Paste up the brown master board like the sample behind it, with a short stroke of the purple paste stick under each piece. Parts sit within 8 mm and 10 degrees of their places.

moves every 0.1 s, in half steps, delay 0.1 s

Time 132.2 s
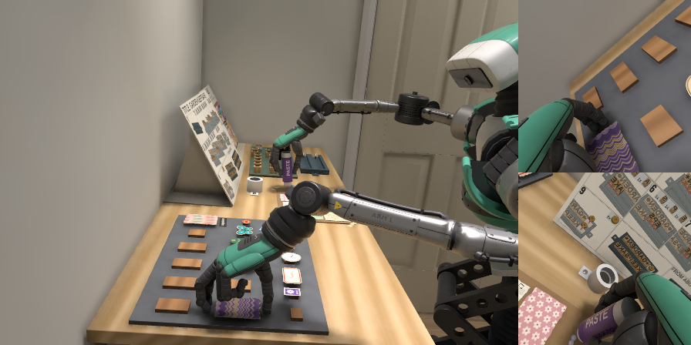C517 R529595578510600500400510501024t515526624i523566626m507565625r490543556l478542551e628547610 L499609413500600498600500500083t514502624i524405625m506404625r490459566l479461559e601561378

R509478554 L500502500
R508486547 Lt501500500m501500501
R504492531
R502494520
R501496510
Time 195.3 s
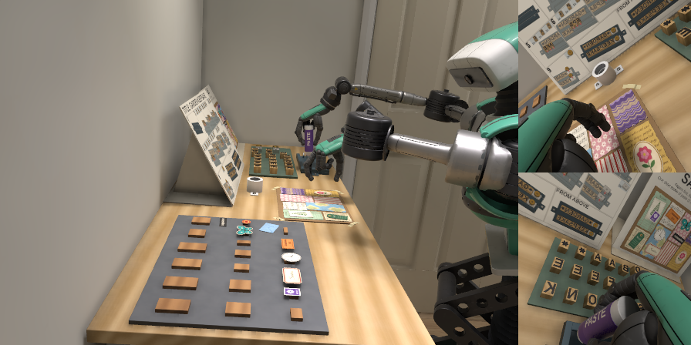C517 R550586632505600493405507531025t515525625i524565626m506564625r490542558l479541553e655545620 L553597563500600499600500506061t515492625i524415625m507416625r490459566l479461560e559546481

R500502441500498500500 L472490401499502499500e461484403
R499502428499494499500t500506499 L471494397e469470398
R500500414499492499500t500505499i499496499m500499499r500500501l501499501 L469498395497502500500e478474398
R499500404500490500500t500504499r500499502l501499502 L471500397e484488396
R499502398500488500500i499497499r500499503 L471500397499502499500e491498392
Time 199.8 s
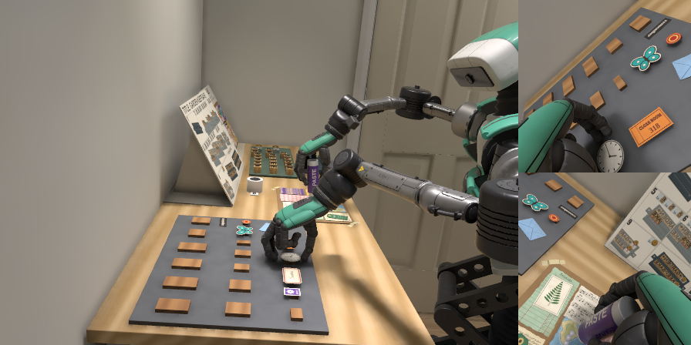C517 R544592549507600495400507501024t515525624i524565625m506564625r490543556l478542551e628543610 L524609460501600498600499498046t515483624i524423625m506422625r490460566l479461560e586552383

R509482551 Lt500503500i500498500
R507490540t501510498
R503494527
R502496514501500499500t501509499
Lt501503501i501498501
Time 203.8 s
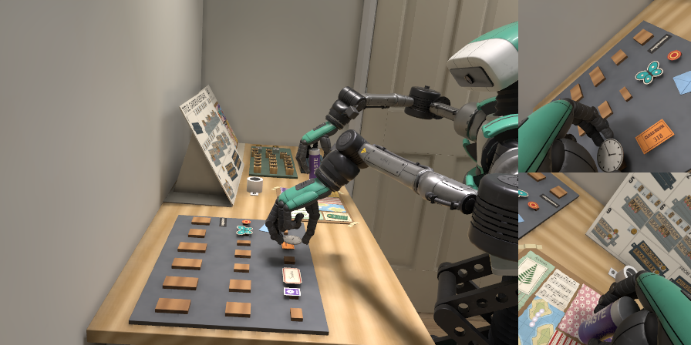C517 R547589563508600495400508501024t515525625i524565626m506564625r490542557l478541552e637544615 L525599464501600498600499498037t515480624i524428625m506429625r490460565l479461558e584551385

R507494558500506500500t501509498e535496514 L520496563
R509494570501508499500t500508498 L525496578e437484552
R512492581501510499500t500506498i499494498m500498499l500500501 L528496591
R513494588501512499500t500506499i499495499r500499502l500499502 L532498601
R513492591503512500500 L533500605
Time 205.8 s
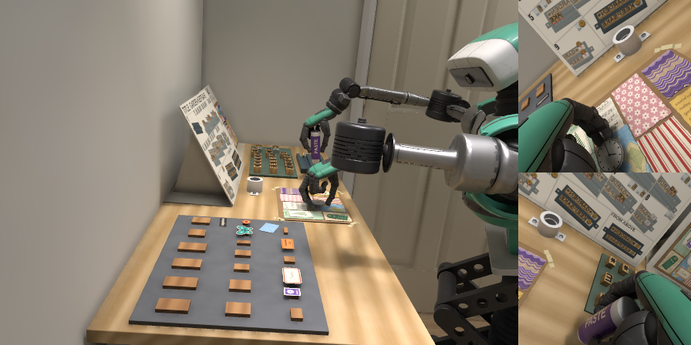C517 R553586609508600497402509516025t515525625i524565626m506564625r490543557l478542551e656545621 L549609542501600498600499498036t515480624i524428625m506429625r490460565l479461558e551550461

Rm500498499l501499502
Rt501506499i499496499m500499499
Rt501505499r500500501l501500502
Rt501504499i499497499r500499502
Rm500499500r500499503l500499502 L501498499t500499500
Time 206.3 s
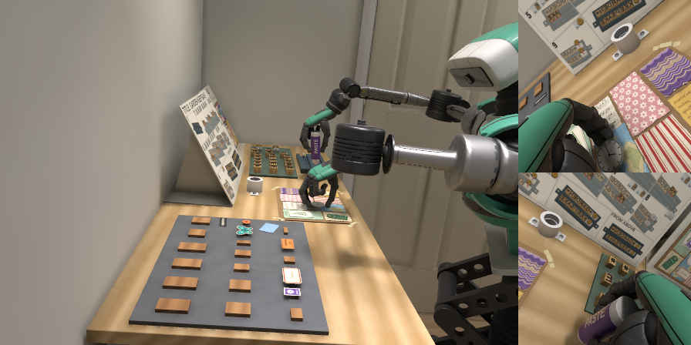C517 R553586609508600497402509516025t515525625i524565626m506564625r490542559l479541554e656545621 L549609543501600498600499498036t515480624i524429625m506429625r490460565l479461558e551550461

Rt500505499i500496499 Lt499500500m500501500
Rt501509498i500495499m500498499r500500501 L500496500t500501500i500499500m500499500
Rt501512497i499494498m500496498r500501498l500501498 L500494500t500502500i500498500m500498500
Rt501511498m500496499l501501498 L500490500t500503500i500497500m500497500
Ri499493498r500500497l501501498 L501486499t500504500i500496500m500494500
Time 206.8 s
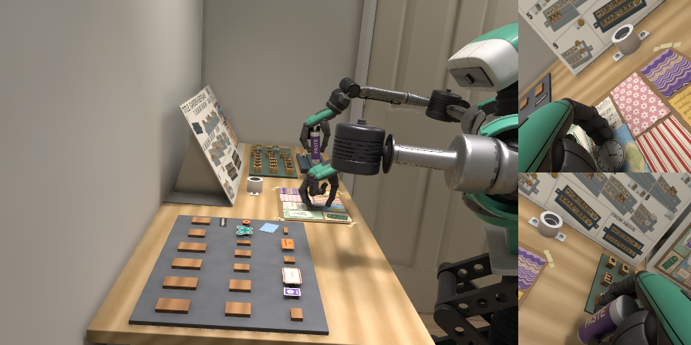C517 R553586609508600497402509516024t515526624i524566625m506564625r490542560l478541554e656545621 L549608542501600498600499498040t515482624i524427625m506427625r490460565l479461558e551550461

Rt501513497i499492498m500495498r500501497l500501498 L500476497t500503500i500496500r500500501l500500501e500482497
Rm500495498 L500464494
R502498496t501511497i499493498m500496498l500501498 L495456480i500498500
R502498490t501510498m500497499r499501499 L489456456
R504500478i499494499 L483464431
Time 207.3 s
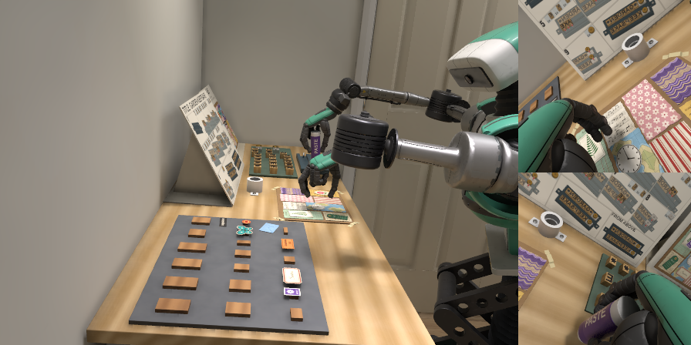C517 R553586608508600497402509516024t515526624i524565625m506564625r490543557l478542551e656545621 L548599538500600499600500498048t514485624i524422625m506422625r490460566l479461559e551545455

R505500463 L479474411e499488409
R508502449500498500500r500500499 L475484398e505490393
R510502437t501509498 L472490393e515496389
R511502423500494500500t501508498m500497499 L472496393e524506386
R514500409499492499500t501507498i499495498m500498499r500500501l500499501 L472498393e535506387
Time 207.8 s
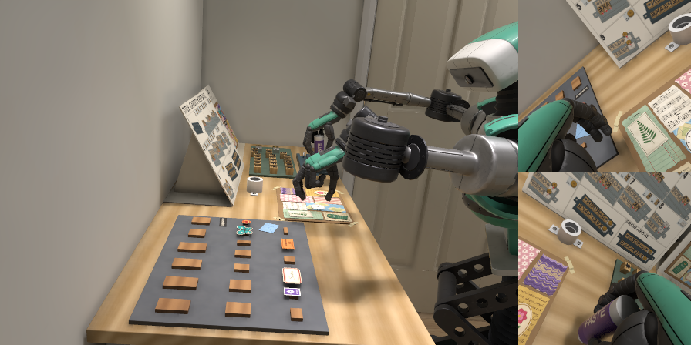C517 R555587594508600497401508514024t515525625i524565626m506564625r490543556l478542551e655545620 L541595511500600499600500498048t514485624i524422625m506422625r490460566l479461559e553544426

R516504399499490499500t501506499r500499502l500499502 L471502391
R516504396500490500500t501507499i499495499 L471500391
R515506397500490500500t501512498i499493499m500496499e468486491 L474500391499498499500
R514506403500490500500t501516496i498492498m500495498r500500499l501500500 L474498391
R514506411499490499500t501514497r500501499l500501499 L472498393
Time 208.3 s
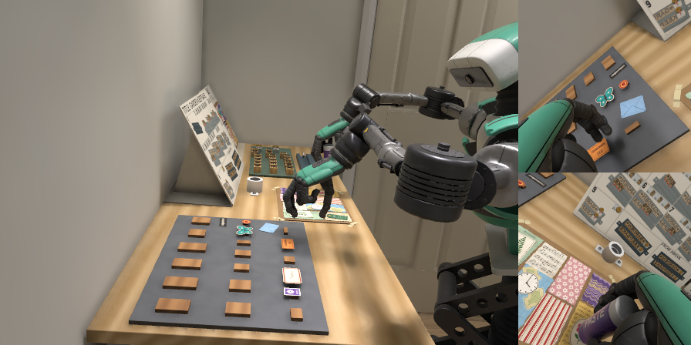C517 R559588567509600498401509505024t515526625i524565626m507564625r490542558l478541552e647542618 L533595482501600499600499499048t514485624i524422625m506422625r490460566l479461559e570548397

R512508421499492499500t501510498i499493498m500496499r500501498 L472500393
R510512431t501508498i499494498m500497499 L474502394
R510516440499496501500t501507499m500498500 L474502397
R508520452t501506499i499495499r500500501l501499501 L475504404
R506524465r500499502 L477506415
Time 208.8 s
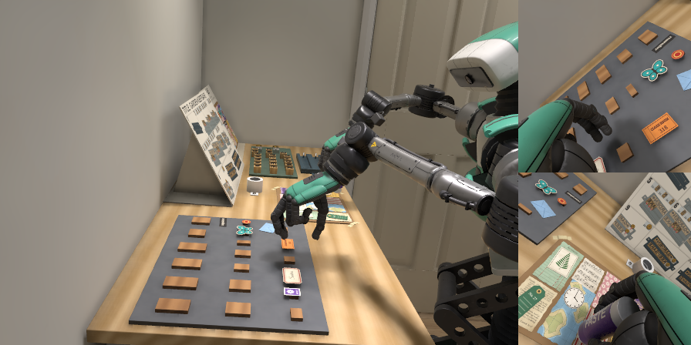C517 R562592549509600498400509500025t515525625i524565626m507564625r490543556l478542552e638542615 L526595454501600499600499499048t514485624i524422625m506422625r490460566l479461559e593552380

R504524480i499496499m500499499l501499502 L482508430e551512478
R502524493t501506499r500499502 L486512446e539514486
R501520499t501505499l500499502 L490514463
R500516500m500499500r500499502 L495518483
R500512500t501507499 L500514497
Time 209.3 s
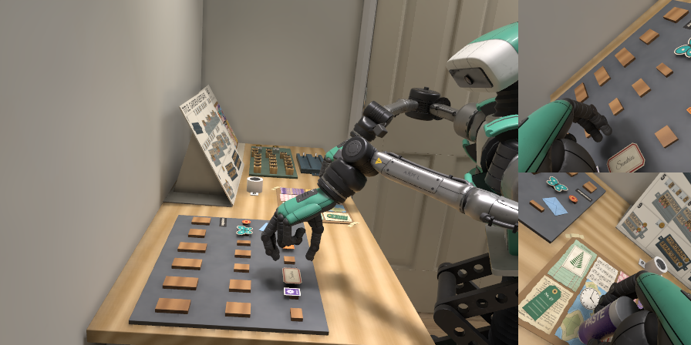C517 R562598546509600498400509500025t515525625i524565626m507564625r490542559l478540554e636544615 L523598441501600499600499499048t514485624i524422625m506422625r490460566l479461559e603554376

R500510500t501509498i499495499m500498500
R500506500t501510498m500497499r500501498l501501499
R500504500t501508498l501501498
R500504500
Rt501507498m500498499 L500500500
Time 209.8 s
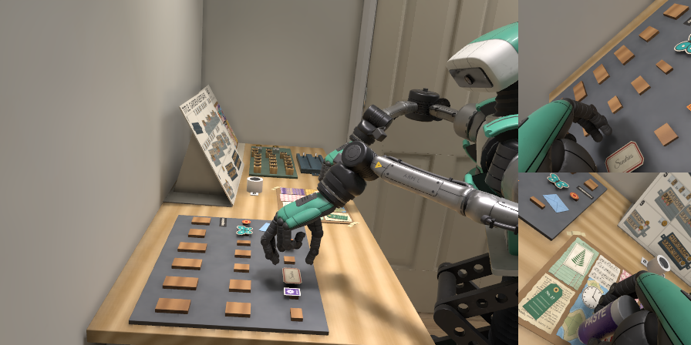C517 R562600546508600498400508500025t515525624i524566626m507564625r490542558l479541553e636545615 L523600441500600498600500499048t514485624i524422625m506422625r490460566l479461559e603554376

hold
Rt501511498i499493498m500496499r500501499
Rt501514497i499492497m500495498l500501499
R497502500t501516496i499490497m500494498r499501498 L500502500t501497500i500501500m500501500
R490502501i499491498 L500506500t501490499i499504500m500504499r500500499l500500499
R483500499t502515496l500500499 L500516500t501497500i500501501m500501500r500500501l500500501
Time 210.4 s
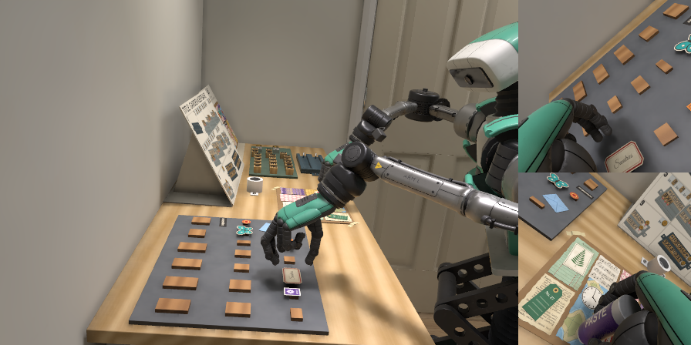C517 R561600546509600498400509500024t515526624i524565625m507564625r490543557l478542552e635546614 L523601441500600498600500499043t515482624i524423625m506423625r490460566l479461559e603554376

R480500499 L499526501500498500500t501490499i499505500m500505499r500500499l500500499
R482502501t502514497 L499530501t500503501i500500501m500500501r500500501l500500501
R482502501t501513497i499492497m499495498 L500528500
R484498501t501512498i499492498e490490492 L500522500i500498500
R493490501t501511498i499493498m500496499e496488496 L500514500m500499500
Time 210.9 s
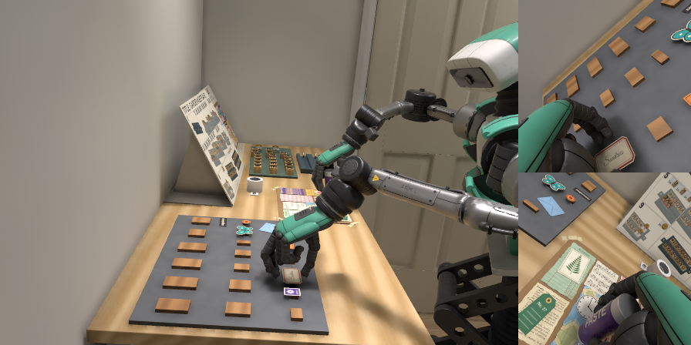C517 R556600546509600498400509500024t515526624i524565626m506564625r490543556l478542551e632545613 L523608441500600498600500500041t515481625i523425626m506425625r490460566l479461560e603554376

R498480504t502512498m500496499 L500508500
R504468510t502511498
R504462526t502509498i498494498m500497499 Lt500501500
R508466544t501507498i499495498m500498499
R509474554t501506499i499496499m500499500r500500501l501500501
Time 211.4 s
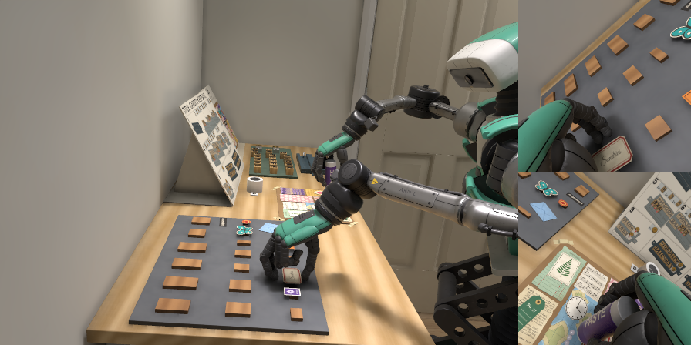C517 R557593550508600498400509500024t515525625i524565626m506564625r490543556l478542551e635543614 L523608441501600498600499500042t515481625i523424625m506424625r490460566l479461560e603554376

R509482551t500506499r500499502l501499502
R507488540t501510498i499494499m500497499 Lt500502500
R503494527t501512497i499493498m500496498
R502496514501500499500t501510498r500501499l500501499
Rt501509498m500497499r500501498
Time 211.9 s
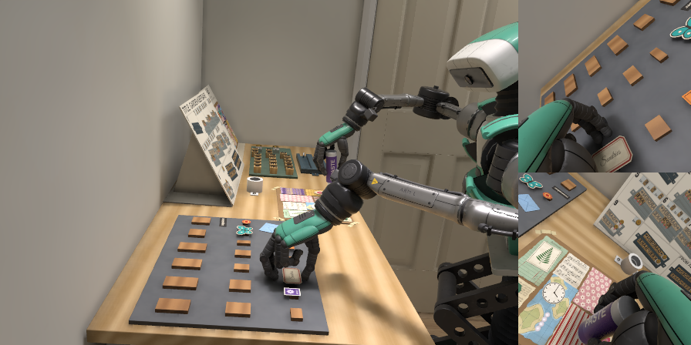C517 R559590561509600497400509500024t515526625i524565626m506564625r490542558l479541553e644543618 L522608441500600498600499500042t515482624i523425625m506424625r490460566l479461560e603554376

L501504499t500502500
Li501500500
Rt501510498l500500499
Lt500496500i500505500m500505500
L501502499
L500500500m500505500
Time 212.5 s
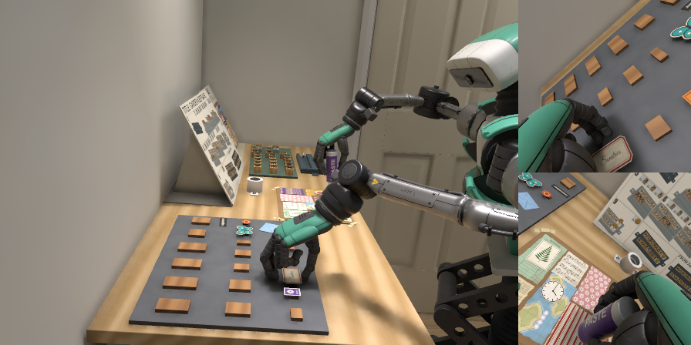C517 R559590561509600498400509500024t515525625i524565625m506564625r490543556l478542551e644543618 L523608441500600499600500500039t515481624i524426626m506428625r490460566l479461560e603554376

L500500500t500495500i500505500m500505500
Li500505500
Lt500496500
Lt500499500i500501500l500500499
Li500499500r500500499
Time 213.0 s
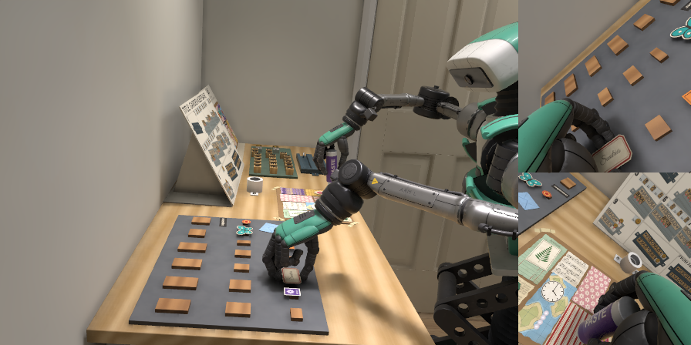C517 R559590561509600498400509500024t515525625i524565625m506564625r490543556l478542551e644543618 L523608441500600498600500500032t515479625i524431626m506432626r490460566l479461560e603554376

hold
L500498500r500500498l501500499
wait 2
Li500501500
L501498499
L501496499
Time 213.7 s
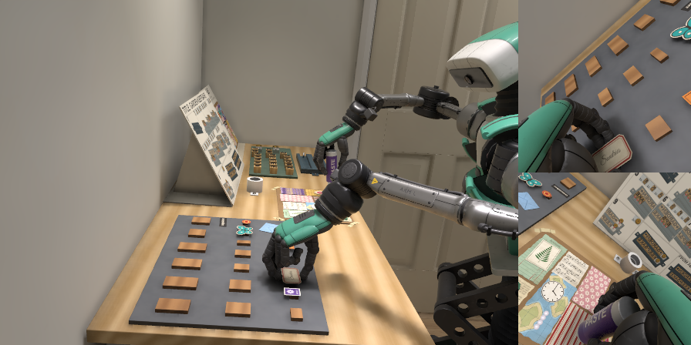C517 R559590561509600498400509500024t515525625i524565625m506564625r490543556l478542551e644543618 L523608441500600498600500500032t515479625i524431626m506432626r490460564l479461558e603554376

L500494500
L500490500
L500484500
L501478499
L501474499
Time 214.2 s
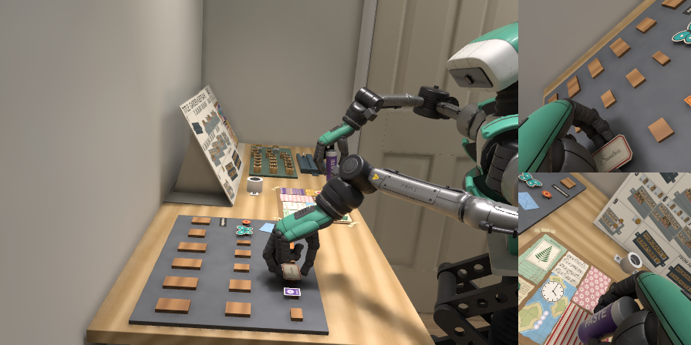C517 R559590561509600498400509500024t515525625i524565625m506564625r490543556l478542551e644543618 L523605441500600498600500500032t515479625i524431626m506432626r490460564l479461558e603554376

L500476500
L500482500
L500488500
hold
hold
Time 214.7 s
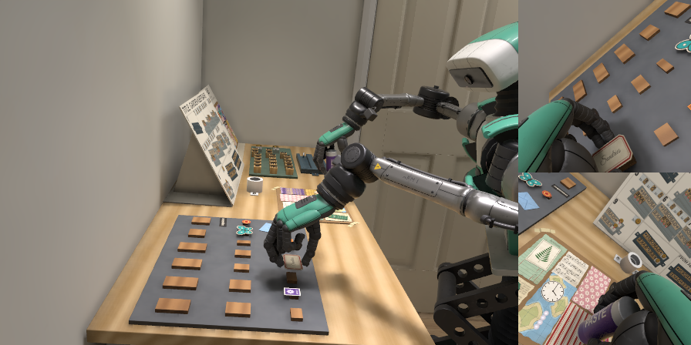C517 R559590561509600498400509500024t515525625i524565625m506564625r490543556l478542551e644543618 L523601441500600498600500500032t515479625i524431626m506432626r490460564l479461558e603554376

hold
R497498506 L501496504
R495498513 L504492510
R492496524 L507490523
R487496533500502500500 L511492536
R482494546499504501500 L513496550
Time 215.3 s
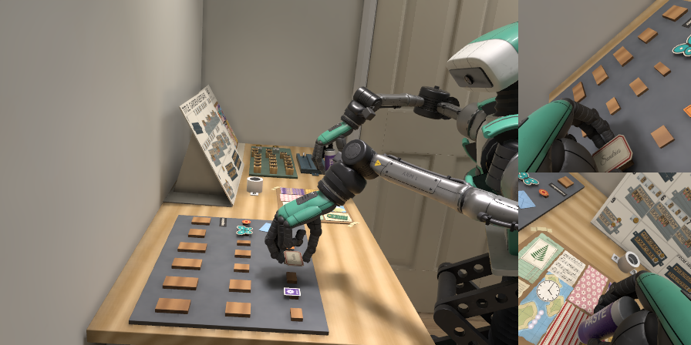C517 R558589564509600498400509500024t515525625i524565625m506564625r490543556l478542551e645543618 L523599443500600499600500500032t515479625i524431626m506432626r490460564l479461558e601553377

R478494556499506501500 L517496563
R474492567500506503500 L522496577
R471490572500508503500 L524498589
R473490571501508501500e507498502 L527498595500502500500
R474492564500506500500e501494499 L528498599e414482560
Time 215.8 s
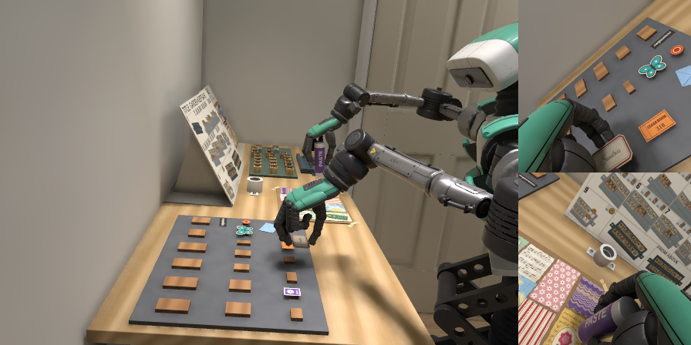C517 R550588581508600497401508506024t515525625i524565625m506564625r490543556l478542551e648544619 L529599464501600498600499499032t515479625i524431626m506432626r490460564l479461558e582551386

R478492556500504500500 L529500600500502500500e415478570
R481494547501504501500 L531500599
R486496538 L534500599500502500500
R489496529 L536498599
R493496520 L538498598500502500500
